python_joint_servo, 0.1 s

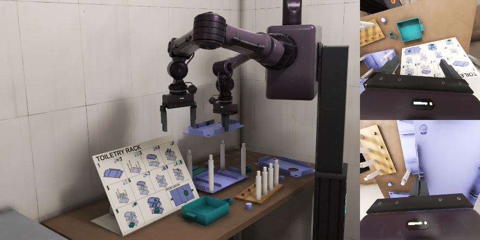R joints 89 50 -108 120 -74 -9 -91, 374 -182 245, -1 0 -100, 94 -33 -1, 2. L joints 121 60 -123 119 -78 10 109, 414 273 353, 0 0 -100, 59 81 0, 110. Torso joints 877. Base. Camera -183 1642 685, 39 -90 -20, -92 -39 -3
right.servo_j([1.555, 0.864, -1.878, 2.095, -1.299, -0.162, -1.591])
right.gripper.move(0.002)
left.servo_j([2.115, 1.050, -2.154, 2.078, -1.358, 0.177, 1.910])
left.gripper.move(0.110)
torso.move(0.877)
base.move(0.000, 0.000, 0.000)

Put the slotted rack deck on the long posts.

right.servo_j([1.598, 0.670, -1.925, 2.063, -1.256, -0.143, -1.428])
right.gripper.move(0.000)
left.servo_j([2.123, 1.052, -2.151, 2.080, -1.366, 0.185, 1.909])
torso.move(0.874)
base.move(0.000, 0.000, 0.001)
